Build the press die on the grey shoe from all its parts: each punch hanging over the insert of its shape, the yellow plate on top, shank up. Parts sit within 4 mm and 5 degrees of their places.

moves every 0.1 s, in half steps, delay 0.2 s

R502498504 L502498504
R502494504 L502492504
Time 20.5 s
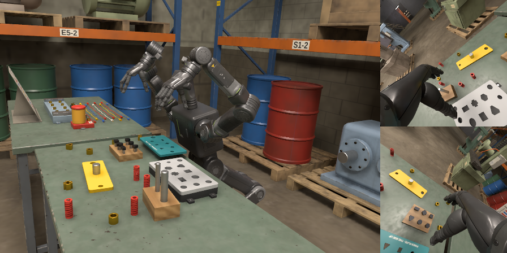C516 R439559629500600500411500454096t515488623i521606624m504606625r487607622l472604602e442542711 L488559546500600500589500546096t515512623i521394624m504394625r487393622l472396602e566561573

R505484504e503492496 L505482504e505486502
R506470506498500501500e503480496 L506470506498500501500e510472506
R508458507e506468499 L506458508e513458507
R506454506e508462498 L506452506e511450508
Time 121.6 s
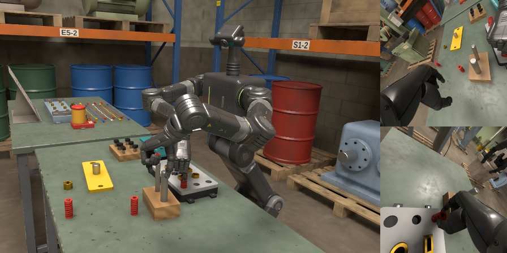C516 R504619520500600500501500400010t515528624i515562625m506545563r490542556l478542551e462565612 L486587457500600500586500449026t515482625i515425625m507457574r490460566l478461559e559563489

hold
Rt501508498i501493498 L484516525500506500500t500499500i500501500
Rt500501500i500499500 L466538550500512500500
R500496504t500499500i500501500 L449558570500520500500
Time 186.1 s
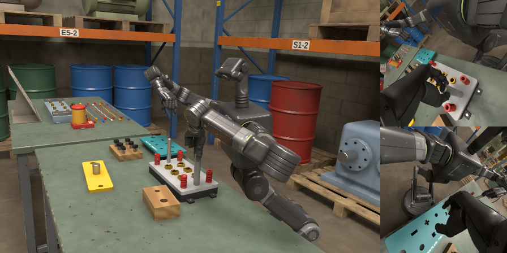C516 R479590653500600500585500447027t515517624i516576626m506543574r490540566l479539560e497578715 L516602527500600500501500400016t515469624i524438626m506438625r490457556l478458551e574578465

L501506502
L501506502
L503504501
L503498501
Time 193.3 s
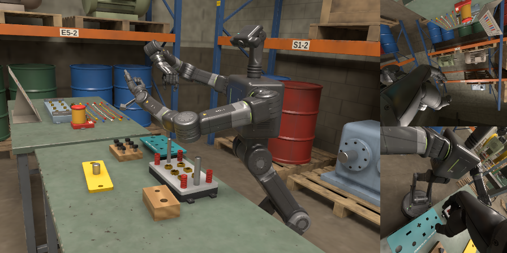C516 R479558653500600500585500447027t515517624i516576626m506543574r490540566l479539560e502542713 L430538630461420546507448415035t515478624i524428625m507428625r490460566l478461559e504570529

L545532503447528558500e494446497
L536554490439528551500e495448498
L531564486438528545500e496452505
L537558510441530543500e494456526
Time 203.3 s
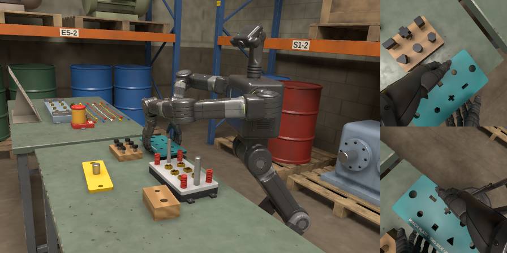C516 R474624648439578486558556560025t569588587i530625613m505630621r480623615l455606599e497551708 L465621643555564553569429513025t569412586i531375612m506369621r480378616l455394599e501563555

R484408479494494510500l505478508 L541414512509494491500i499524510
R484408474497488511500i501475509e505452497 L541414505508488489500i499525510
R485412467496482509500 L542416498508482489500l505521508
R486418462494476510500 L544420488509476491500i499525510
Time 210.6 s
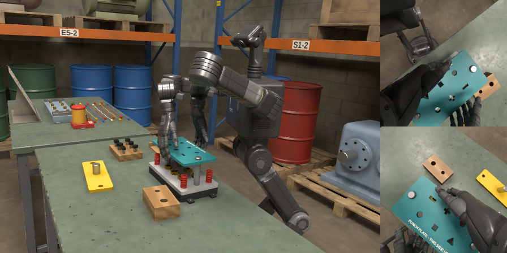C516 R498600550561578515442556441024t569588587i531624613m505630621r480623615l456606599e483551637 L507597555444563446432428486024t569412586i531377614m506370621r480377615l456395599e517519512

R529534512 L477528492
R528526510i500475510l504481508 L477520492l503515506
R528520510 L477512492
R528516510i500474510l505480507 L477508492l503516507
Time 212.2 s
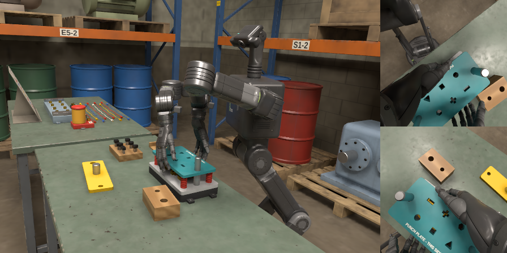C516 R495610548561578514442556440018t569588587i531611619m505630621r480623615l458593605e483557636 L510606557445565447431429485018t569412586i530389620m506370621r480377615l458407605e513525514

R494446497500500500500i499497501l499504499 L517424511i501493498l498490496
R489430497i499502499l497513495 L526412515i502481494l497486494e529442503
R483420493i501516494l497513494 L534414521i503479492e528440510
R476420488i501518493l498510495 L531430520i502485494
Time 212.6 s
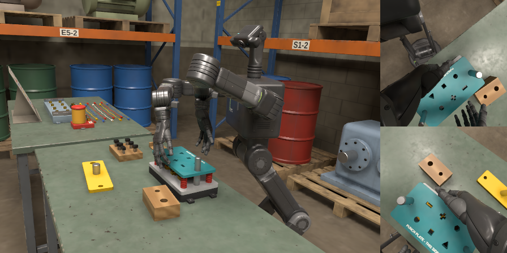C516 R493601546561578514442555440014t569588587i530603622m505630621r480623615l458594605e484552634 L514591559445565447431430485016t569412586i529393621m506370621r480377615l457402603e517516513

R474424485i501514494 L524448515i501492496l500498499
R475440486i500506497 L513472507
R483458489e511464483 L505490504e502496499
R491476496 Le499500503
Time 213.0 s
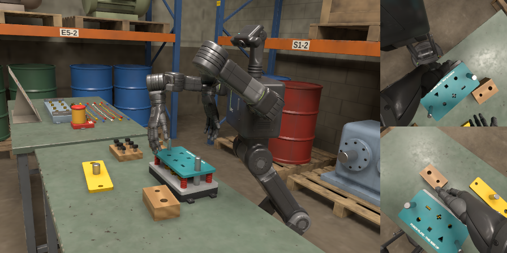C516 R488587544561578514443556440023t569588587i531621615m505630621r480623615l456604600e485546630 L519581562445565447431429486023t569412586i531378614m506370621r480377615l456396600e521509515

L502498504
hold
hold
hold
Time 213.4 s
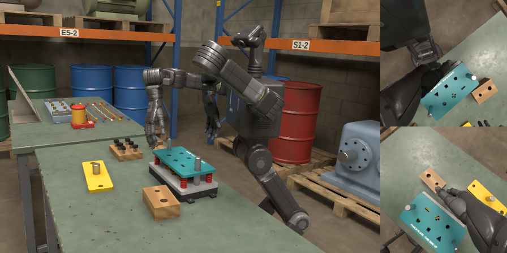C516 R486583542561578514443556440023t569588587i531622614m505630621r480623615l456604600e487541628 L519580562445564447431429486023t569412586i531378614m506370621r480377615l456396600e521509515

hold
L500498504
R503496505 L498498505
R503496505
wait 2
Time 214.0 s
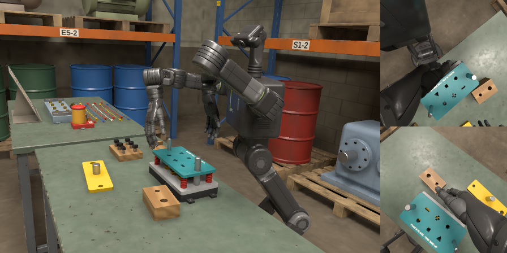C516 R486583543561578514443556440023t569588587i531622614m505630621r480623615l456604600e487541628 L518580562445564447431429486023t569412586i531378614m506370621r480377615l456396600e521509516

hold
Rt504490506i497498502m500492503r500498501
Rt503462523i492493505m499460507r502475507l502493503
Rt481430536i488488508m499423484r507435496l511463504
Rt448416530i489486508m501428459r509423465l520441485
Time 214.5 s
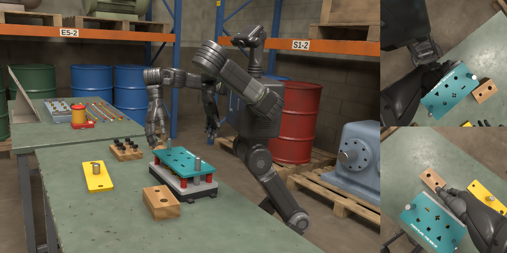C516 R486583543561578514443556440024t570586588i530622615m505629621r480623615l456604600e487541628 L518580562445564447431429486023t569412586i531378614m506370621r480377615l456396600e521509516

Rt451438515i492489505m503457449r507446446l519447461
Rt463464500i496494502m502488471r503481456l507471461
Rm500497491l506494475
Rt492494498m500500496l504500493
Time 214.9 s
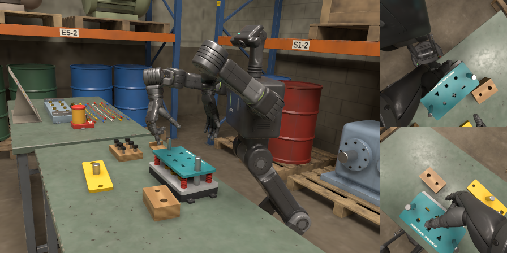C516 R486583543561578514443556440063t526497626i516606624m506545581r490540577l473540576e487541628 L518580562445564447431429486023t569412586i531378614m506370621r480377615l456396600e521509516

Rm500500496r500500498l502501495
hold
Rl500500498
R498500505t500502501i500497501 L500498500500498500500
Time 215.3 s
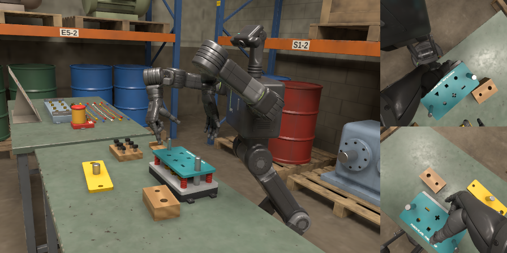C516 R486583543561578514443556440070t516488623i515603624m506544575r490540567l479539562e487541628 L518580562445564447431429486023t569412586i531378614m506370621r480377615l456396600e521509516

R484506525498502505500t500508501i500492501 L491500480506484499500
R465514548498504513500t500512501i500488501 L479502457513470495500
R445522570496504518500t500513501i500489500 L467502438520460494500
R436528584495504521500i500490499 L464502429521454493500
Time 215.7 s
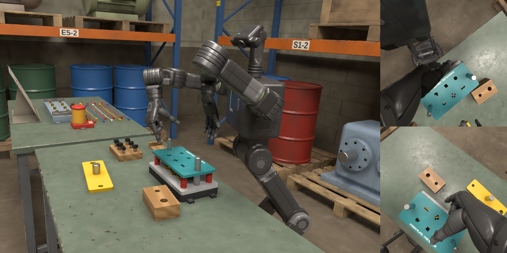C516 R485584545560579514442555440066t515490624i515600626m506544574r490540566l478539560e486541630 L518580560448565445431430482023t569412586i531378614m506370621r480377615l456396600e522510513

R431530591495504521500i500490500 L465502426522450495500
R433528590495506521500t500503498i500490500 L465502426520452496500
R431530591495506521500t500508499i500495500 L465500426521452498500
R431530591495506521500t500510500i500496500 L464502424522452499500
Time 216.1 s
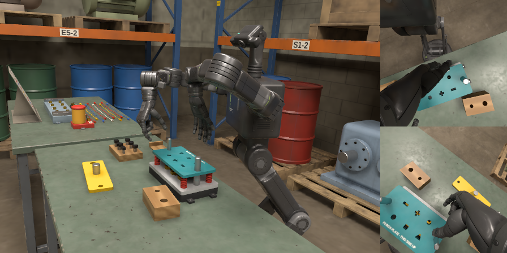C516 R469591563547588509431542441045t515504625i515583626m506544574r490540566l478539560e481543653 L510582544473578443441440446023t569412586i531378614m506370621r480377615l456396600e536521488

R433530590498504522500t500503500i500495500 L466502423521452500500
R432530589498504522500t500516499i501480497m500500498r500500498l501501498 L465502421521452500500
R430530590498506522500t500503500i499500500m500500499r500500501l501500500 L465502421522452502500
R432532589498506522500t499500500i500504500m500500501r500500501 L466504423521452505500e553524472
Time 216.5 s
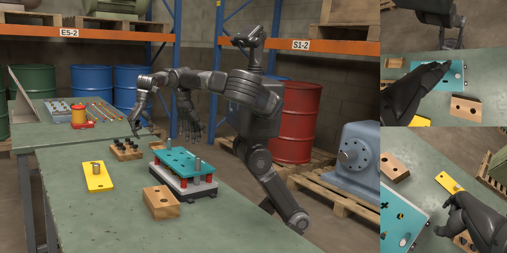C516 R453598581533594505424529443033t515512625i515576626m506544574r490540566l478539560e481547671 L503583527493587451465452420023t569412586i531378614m506370621r480377615l456396600e549530477

R433532590498504522500t500497500i499511501m500500501r500500501e517512566 L467502422522452507500
R431532591498504522500t500499500i500504500 L466502420523452508500
R430530590498506522500 L466504420521452509500
R434534588498506522500 L468504419521452509500
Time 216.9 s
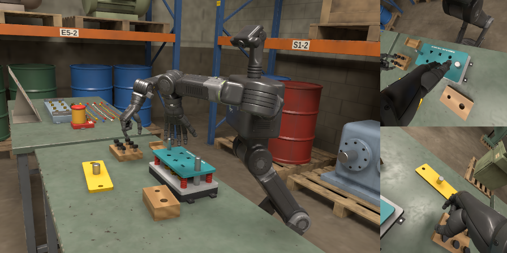C516 R440605598520598502419518445029t515515624i515576625m506543574r490540566l479539560e484549682 L497585512504593464494464407023t569412586i531378614m506370621r480377615l456396600e557534472

R439538580497506520500 L469502421522454511500
R448544569498504517500 L469502421520454512500
R469548544499502512500 L469504421518452513500
R489546517 L471504425518452513500
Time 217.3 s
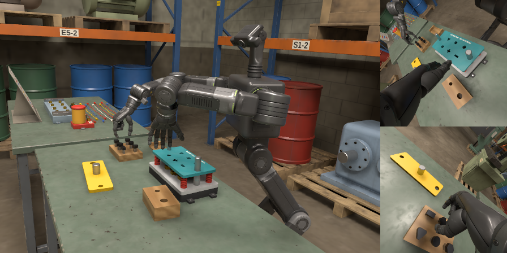C516 R425612615505600500415505448030t515516624i515578625m506543574r490540566l479539560e488554693 L490586496508598483529481406023t569412586i531378614m506370621r480377615l456396600e565540469

R500530504 L478504437516462512500
L482502453510472510500
L491500475504484507500
hold
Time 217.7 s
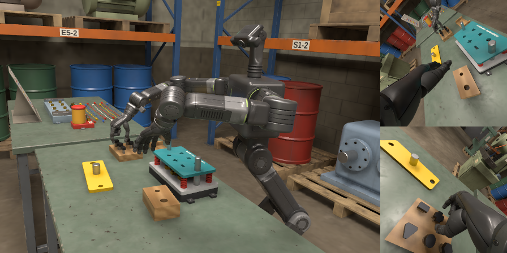C516 R420622621500600500414500449030t515516624i515578625m506543574r490540566l479539560e489559695 L483587479502600499561498420023t569412586i531378614m506370621r480377615l456396600e570544467

hold
L502496504500500500500
hold
Rt500504500i500498500
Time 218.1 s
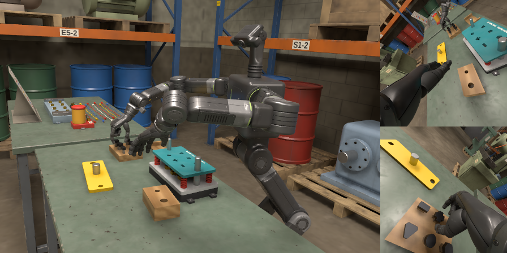C516 R421622621500600500414500449030t515516624i515578625m506543574r490540566l479539560e489559695 L482588477500600500564500424023t569412586i531378614m506370621r480377615l456396600e570544467

R503504501t500506500i500495500
R503512501498502501500
R504516503t500505500i500495500
R502514504t500504500i500495500
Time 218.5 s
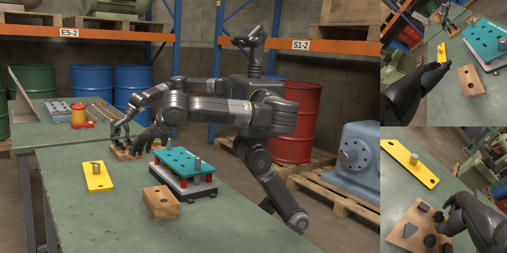C516 R421622621500600500414500449024t515520624i515575625m506543574r490540566l479539560e489559695 L482588477500600500565500424023t569412586i531378614m506370621r480377615l456396600e570544467

Rt500504500
Rt500504500i500495500
Rt500504500i500495500
Rt499500500i500498500
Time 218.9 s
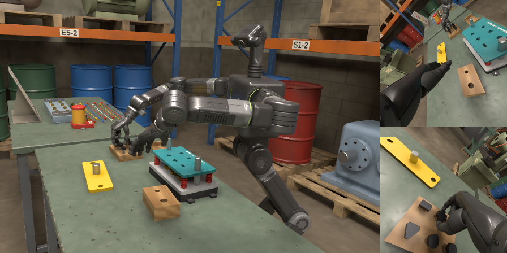C516 R421625621500600500414500450017t515524625i515570625m506543574r490540566l479539560e489560695 L482588477500600500565500424023t569412586i531378614m506370621r480377615l456396600e570544467

Rt500505499i500495499l500500499
Rt501511497i501490497m500500497r500500497l500500498
Rt502515496i502486496l501500497
Rm500500497r500500497
R503488501t501515496i502486496m500500497r500500497l501500497 L502496504
R503474501m500500497r500500497
